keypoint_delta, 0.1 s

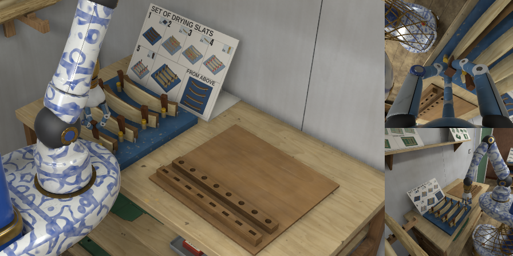R -289 1106 1481, 0 100 3, 58 -2 82, 14, tips 0 -11 144, 15 7 146, -16 7 146. Base. Camera 1240, 1 60 80, 100 -2 0

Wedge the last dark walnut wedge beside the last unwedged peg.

R505512499508500512492501489t500503498i488498495m512498495 B500500500
